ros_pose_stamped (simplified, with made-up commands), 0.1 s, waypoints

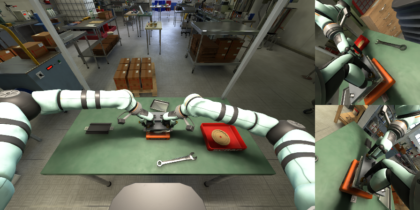R 418 -54 122, 0 -1 -100, 32 95 -1, 10, tips 14 24 104, 13 55 104, 5 38 52. L 419 50 122, 0 1 -100, 1 100 1, 11, tips 13 -23 104, 13 -56 105, 5 -37 56. Base. Head 0 42. Camera 118 0 598, 69 0 -73, 0 -100 0
right_pose: {position: {x: 0.4179, y: -0.0539, z: 0.1218}, orientation: {x: 0.162, y: 0.987, z: -0.007, w: 0.002}}
right_gripper: {position: 0.0100}
right_thumb: {thumb_x: 0.0136, thumb_y: 0.0239, thumb_z: 0.1041}
right_index: {index_x: 0.0128, index_y: 0.0548, index_z: 0.1043}
right_middle: {middle_x: 0.0053, middle_y: 0.0382, middle_z: 0.0523}
left_pose: {position: {x: 0.4191, y: 0.0497, z: 0.1220}, orientation: {x: -0.006, y: -1.000, z: -0.007, w: 0.002}}
left_gripper: {position: 0.0105}
left_thumb: {thumb_x: 0.0126, thumb_y: -0.0233, thumb_z: 0.1042}
left_index: {index_x: 0.0130, index_y: -0.0560, index_z: 0.1054}
left_middle: {middle_x: 0.0053, middle_y: -0.0368, middle_z: 0.0560}
base: {forward: 0.0000, left: 0.0000, turn_left: 0.000}
head: {pan: 0.001, tilt: 0.734}

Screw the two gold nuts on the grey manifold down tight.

right_pose: {position: {x: 0.4159, y: -0.0546, z: 0.1218}, orientation: {x: -0.058, y: 0.998, z: -0.006, w: 0.001}}
right_thumb: {thumb_x: 0.0136, thumb_y: 0.0229, thumb_z: 0.1041}
right_index: {index_x: 0.0128, index_y: 0.0541, index_z: 0.1051}
right_middle: {middle_x: 0.0053, middle_y: 0.0377, middle_z: 0.0530}
left_pose: {position: {x: 0.4189, y: 0.0490, z: 0.1229}, orientation: {x: 0.176, y: -0.984, z: -0.001, w: 0.001}}
left_gripper: {position: 0.0126}
left_thumb: {thumb_x: 0.0128, thumb_y: -0.0230, thumb_z: 0.1042}
left_index: {index_x: 0.0130, index_y: -0.0563, index_z: 0.1054}
left_middle: {middle_x: 0.0053, middle_y: -0.0368, middle_z: 0.0609}
base: {forward: -0.0003, left: -0.0002, turn_left: 0.000}
head: {pan: -0.006, tilt: 0.733}
